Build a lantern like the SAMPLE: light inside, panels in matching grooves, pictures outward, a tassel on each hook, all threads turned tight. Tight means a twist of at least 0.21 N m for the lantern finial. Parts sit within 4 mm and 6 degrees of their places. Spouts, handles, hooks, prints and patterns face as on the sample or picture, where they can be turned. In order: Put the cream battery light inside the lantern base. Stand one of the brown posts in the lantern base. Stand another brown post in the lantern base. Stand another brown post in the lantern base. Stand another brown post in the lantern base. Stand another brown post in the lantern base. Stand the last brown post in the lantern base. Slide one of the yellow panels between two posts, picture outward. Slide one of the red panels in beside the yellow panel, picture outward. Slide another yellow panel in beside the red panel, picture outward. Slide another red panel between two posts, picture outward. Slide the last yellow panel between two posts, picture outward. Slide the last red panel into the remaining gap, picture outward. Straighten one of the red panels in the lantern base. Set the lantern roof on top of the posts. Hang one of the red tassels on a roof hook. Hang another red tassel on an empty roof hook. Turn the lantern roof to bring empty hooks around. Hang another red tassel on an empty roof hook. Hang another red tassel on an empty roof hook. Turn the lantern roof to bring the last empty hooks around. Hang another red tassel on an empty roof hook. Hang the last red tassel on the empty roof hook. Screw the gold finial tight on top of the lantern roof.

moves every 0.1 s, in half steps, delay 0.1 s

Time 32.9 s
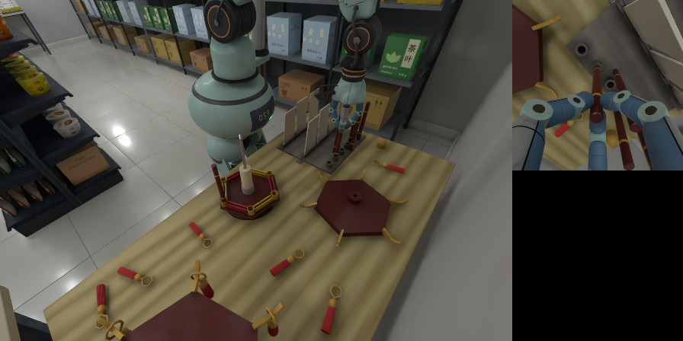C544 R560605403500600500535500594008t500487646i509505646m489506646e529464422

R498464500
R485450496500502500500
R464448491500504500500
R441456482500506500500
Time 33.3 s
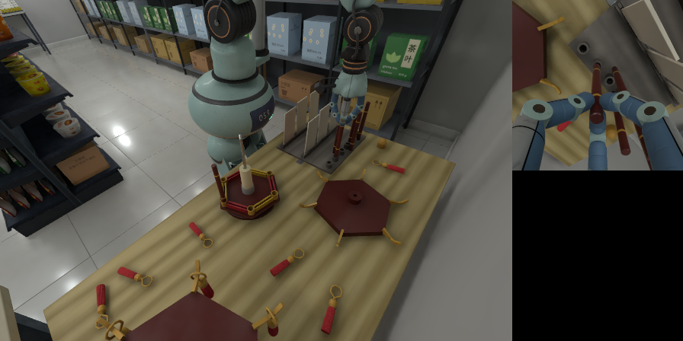C544 R558597402500600500536500593007t500488646i509506646m489506646e521457426

R420466475500510500500
R405472474500510500500t500514493i483489489m516491490
R399478472500510500500
R399486472500512502500t500515492i481487487m518489488
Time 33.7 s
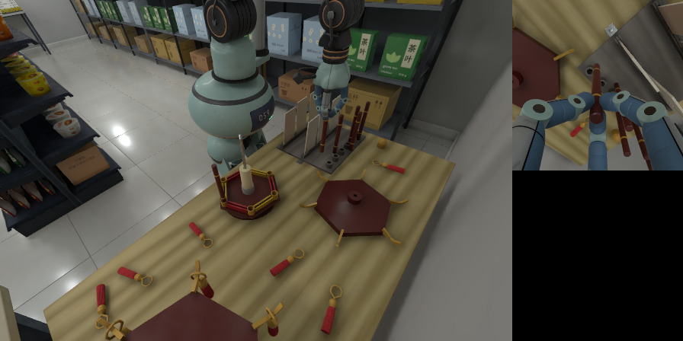C544 R540590397501600500542500591007t500488646i509505646m489506646e507451427

R401494470500512502500t500517490i479486484m520488485
R400498468500510502500t500518490i478486483m521487485
R398500468498510502500
R399502470498510502500
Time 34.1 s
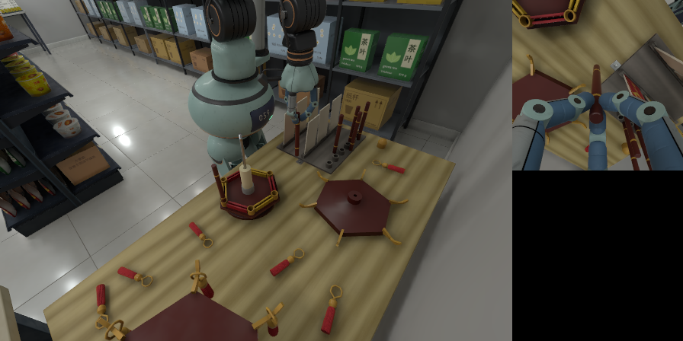C544 R518588391501600501550499587007t500488646i509505646m490506645e497449426

R397502471498510502500
R396502469500510502500
R398502468500510502500
R396502469498512502500
